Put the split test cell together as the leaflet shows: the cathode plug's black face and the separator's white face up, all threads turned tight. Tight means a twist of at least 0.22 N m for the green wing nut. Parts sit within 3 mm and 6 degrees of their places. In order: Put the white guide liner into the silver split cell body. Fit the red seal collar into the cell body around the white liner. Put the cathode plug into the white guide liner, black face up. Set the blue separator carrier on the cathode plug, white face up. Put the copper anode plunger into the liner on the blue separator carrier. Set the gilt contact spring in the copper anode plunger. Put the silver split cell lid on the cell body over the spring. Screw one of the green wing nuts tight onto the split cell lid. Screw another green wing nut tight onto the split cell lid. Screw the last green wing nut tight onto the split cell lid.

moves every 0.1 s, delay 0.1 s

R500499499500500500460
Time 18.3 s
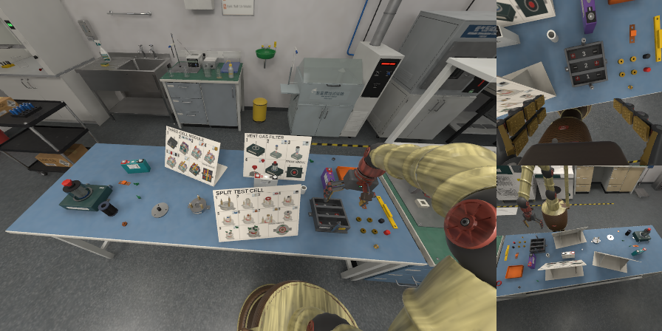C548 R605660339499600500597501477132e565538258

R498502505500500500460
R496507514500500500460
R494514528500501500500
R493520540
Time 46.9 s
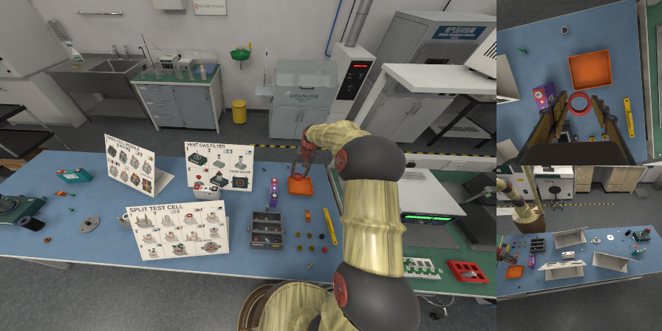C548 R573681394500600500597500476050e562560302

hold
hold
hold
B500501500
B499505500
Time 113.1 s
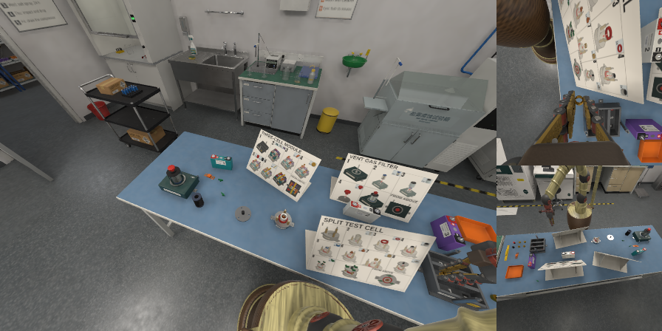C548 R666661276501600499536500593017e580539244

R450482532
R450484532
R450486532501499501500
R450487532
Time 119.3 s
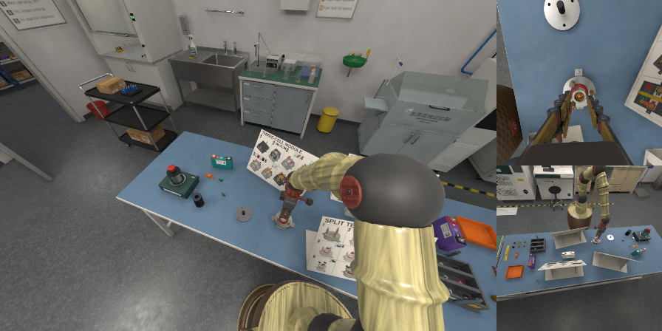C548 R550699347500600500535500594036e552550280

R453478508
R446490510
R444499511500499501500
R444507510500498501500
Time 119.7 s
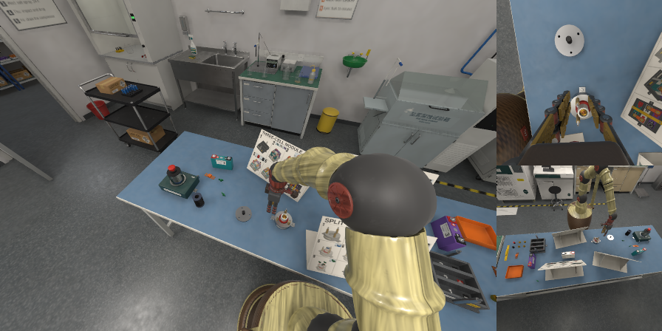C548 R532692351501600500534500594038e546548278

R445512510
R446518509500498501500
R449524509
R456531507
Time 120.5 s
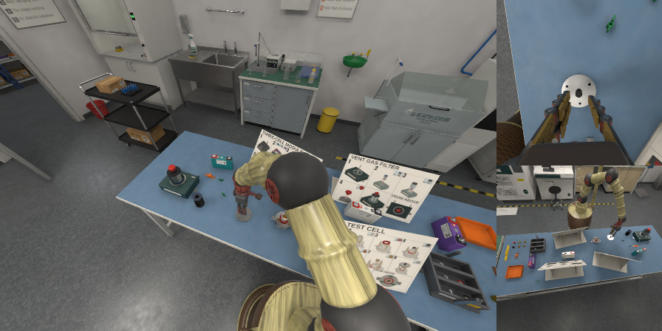C548 R498711357501600500531500595038e527562293

hold
hold
hold
R501508499
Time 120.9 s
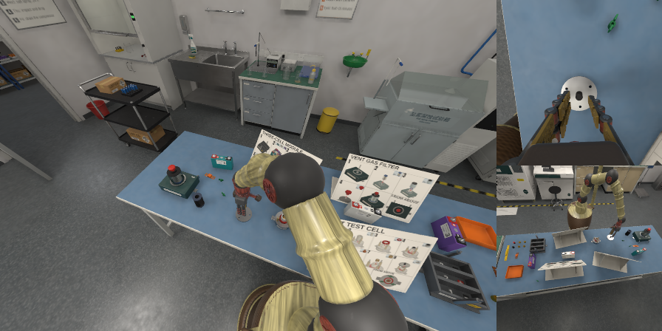C548 R497713357500600500531500595038e526564294

R501515498
R501518498
R500512500
R501506499
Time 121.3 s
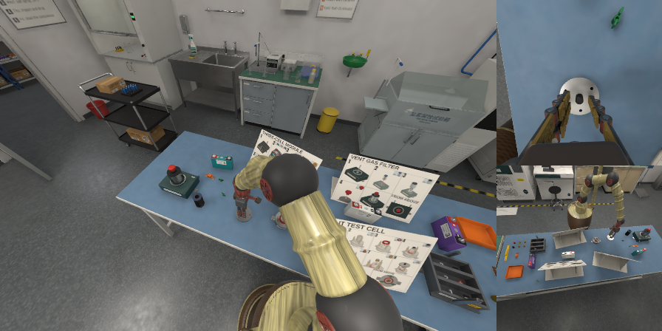C548 R497719357500600500531500595038e525567297

R501501498
hold
R501498499500500500470
hold
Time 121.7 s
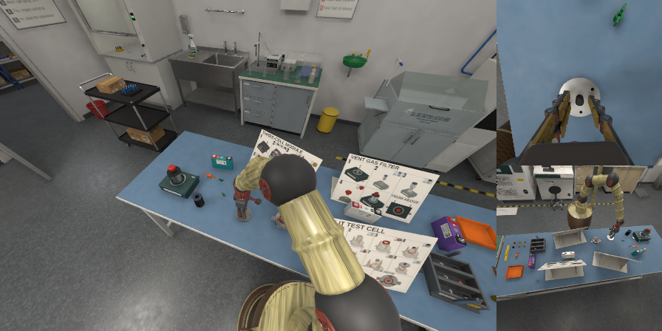C548 R497720357500600500531500595038e524568298

hold
hold
R500498498
hold
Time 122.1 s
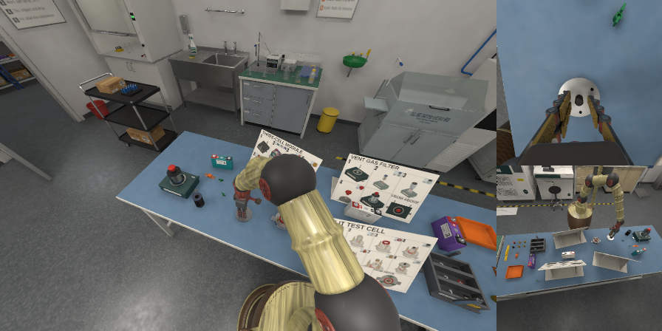C548 R497720357500600500531500595032e524568298

hold
hold
R501498499
hold
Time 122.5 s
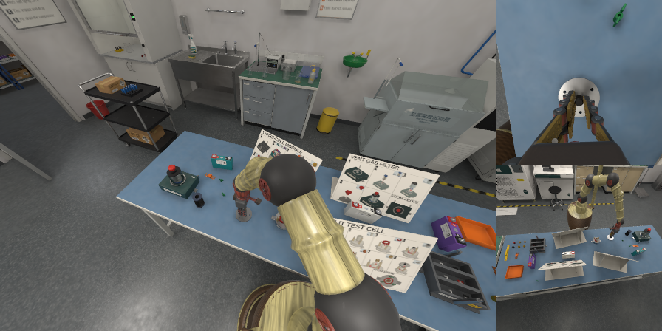C548 R497720357500600500531500595017e524568298

hold
hold
R503488499500502500500
R506477499500505500500
R514463499500509500500
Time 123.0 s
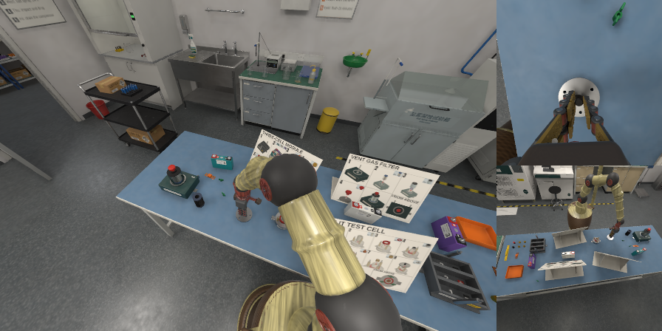C548 R498718356500600500533500595016e525567297

R523455497500511500500
R531452496500513500500
R536454496500514500500
R540458496500514500500
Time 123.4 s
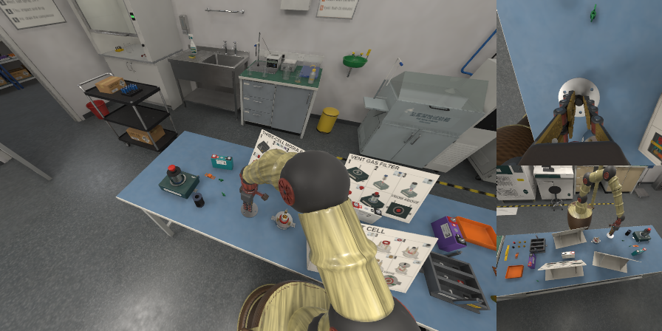C548 R507702356500600500547500588016e532557289

R543461496500514500500
R547465495500514499500
R550470495500514499500
R552478495500514499500
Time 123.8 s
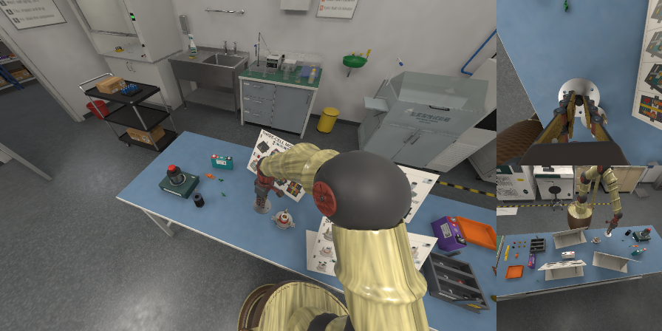C548 R524688355499600500563500578016e542549279

R552487494499513499500
R548501494499512499500
R540512495500511499500
R526519496500509499500
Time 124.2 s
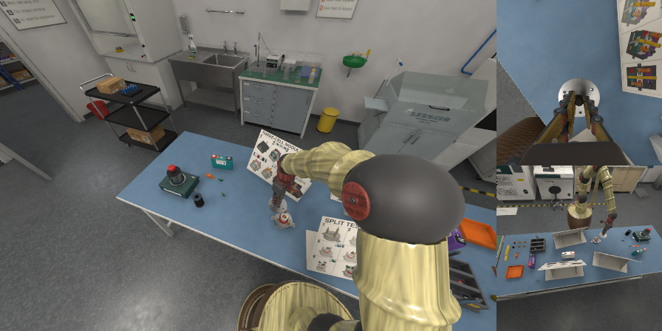C548 R543685353499600500576501565016e549546275

R513517498500506500500
R504509499500503500500
hold
hold
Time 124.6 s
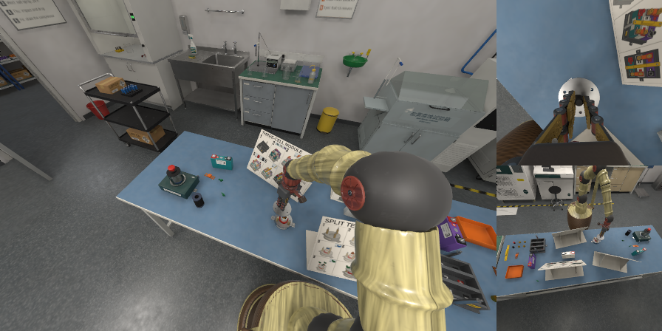C548 R548692352500600500581500559016e551548278

hold
hold
R506501493
R510504487500501500500
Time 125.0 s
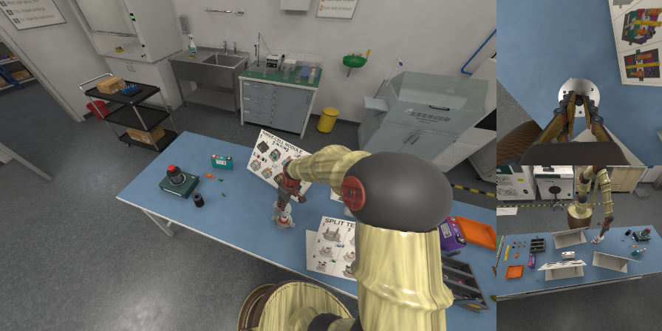C548 R548692352500600500580500559016e551548279

R512506483
R510505486
R506506490
R503507495
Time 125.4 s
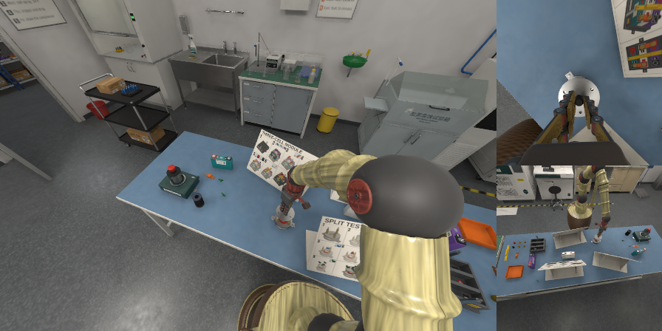C548 R552695347500600500581500559016e553548277

R502507498
R501505499
R501503498
R501502498
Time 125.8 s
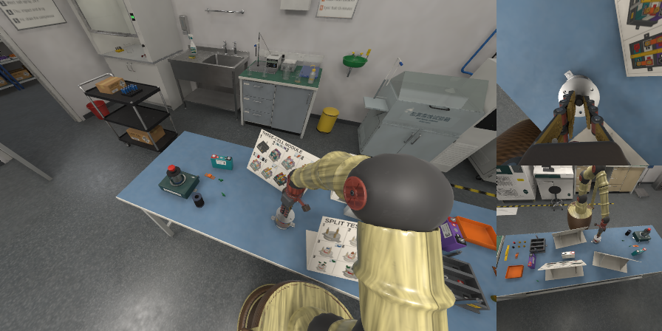C548 R552699347500600500581500559016e553549279

hold
hold
hold
hold
R500501499
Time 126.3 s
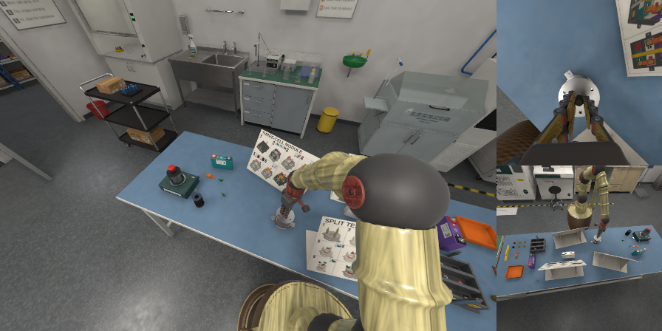C548 R552700347500600500581500559016e553550280

R500505499
R501507498
R501506499
hold
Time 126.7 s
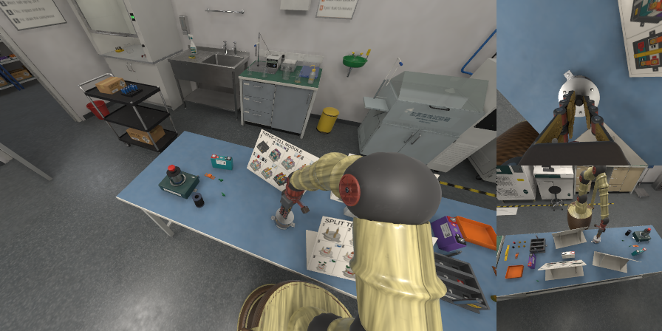C548 R552703346500600500581500559016e553551281

hold
hold
R501499499501501500510
hold
R501499498500500500500
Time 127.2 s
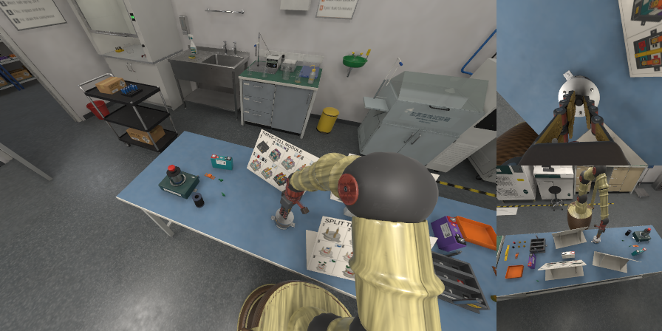C548 R552704347500600500581500558016e553552282

hold
hold
R500498499
hold
hold
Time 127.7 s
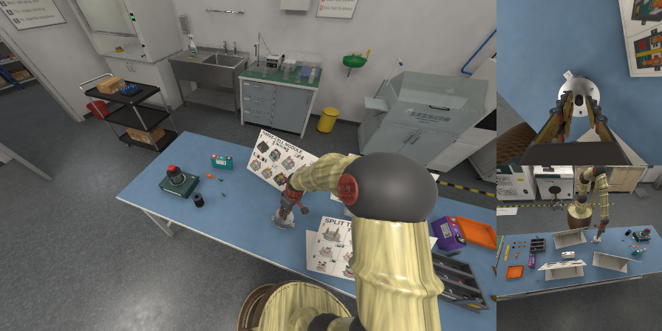C548 R552704347500600500581500558026e553552282

hold
R501488499
R499476501500499500500
R491465507501496500500
R480465512500493500500
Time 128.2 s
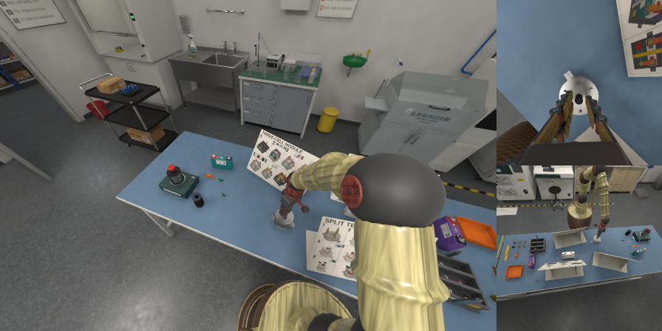C548 R552700347500600500581500559026e553550279

R468469523500491500500
R460479530499491500500
R455489534500491500500
R454497535500491501500
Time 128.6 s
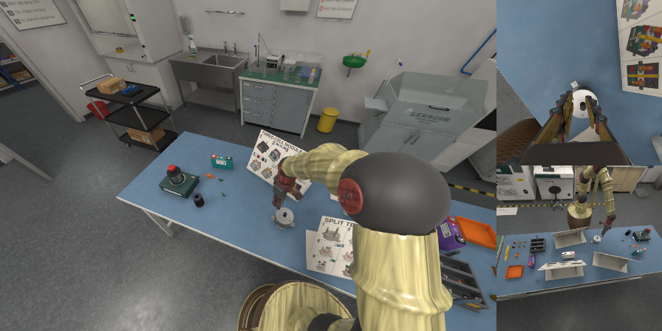C548 R540688356500600500574500567026e548548279

R455502534500490501500
R455505533500490501500
R455506533501490501500
R454508533501491501500
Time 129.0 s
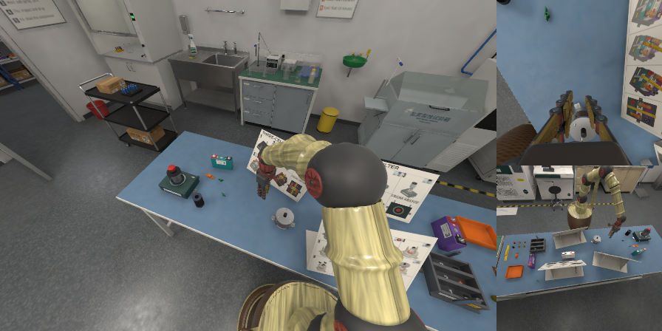C548 R522688369501600499564500576026e540553290

R454509533501491501500
R454510533501491501500
R455510533501490501500
R455509534501490501500
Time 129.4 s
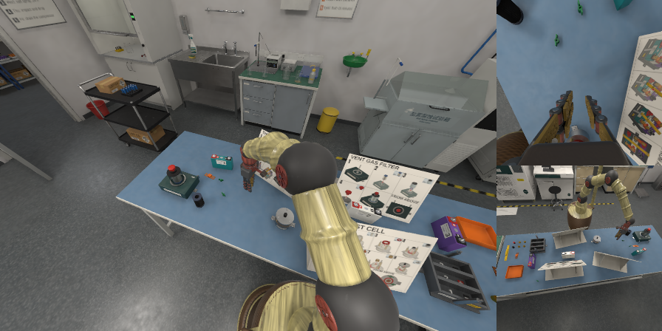C548 R503692383501600499554500584026e531563301

R455510533501490501500
R456511533501491501500
R456512533501491501500
R456513534501491501500
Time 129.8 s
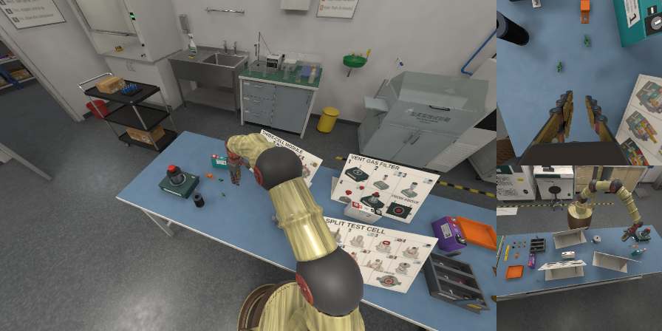C548 R485697396501600499542501591026e521576311

R456516533501491501500
R458520531501491501500
R462525527501491501500
R469528523502491501500
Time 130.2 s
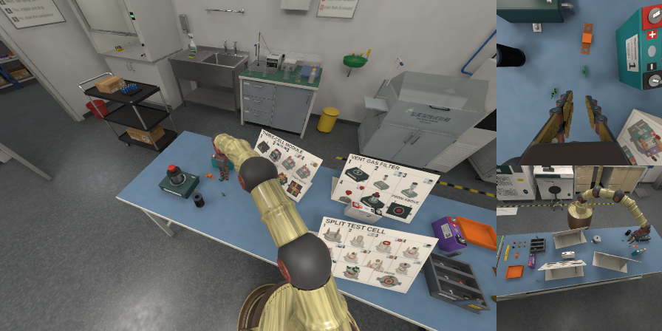C548 R467704410501600499530501595026e511596321

R481526514502493501500
R492520506501496501500
R500510501
hold
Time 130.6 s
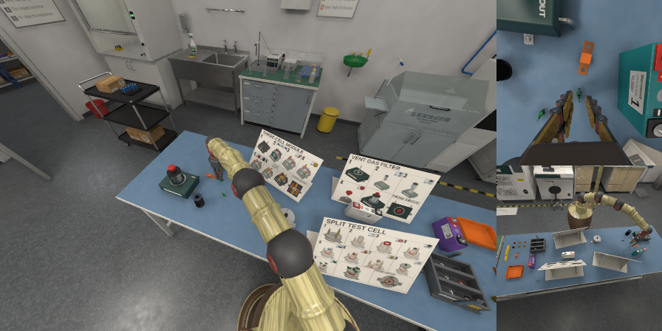C548 R458714416500600499521501598026e506614326

hold
R501498498501500500500
R501499498
hold
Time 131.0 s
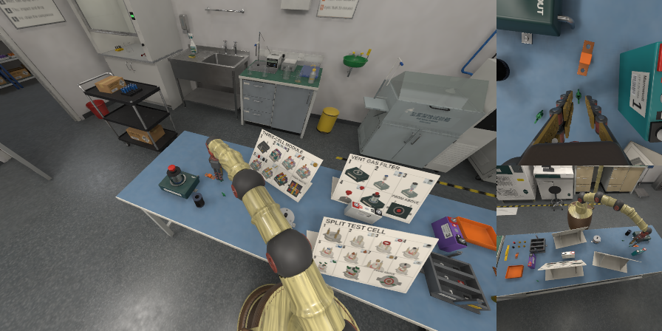C548 R458716417500600500521500598026e505615327

R501501498
R501508497500502500500
R501512497
R501513497
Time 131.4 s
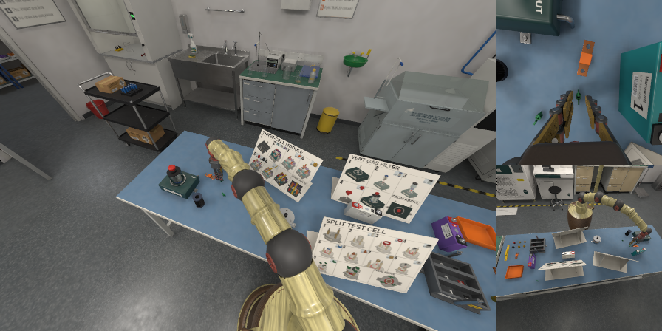C548 R458717417500600500521500598026e505616327

R501507498
R501503497
hold
hold
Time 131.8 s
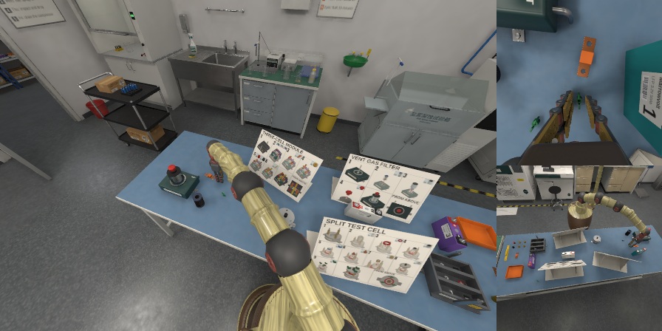C548 R458722416500600500522500597026e505618327

R501498498500500500473
Re498509504
hold
hold
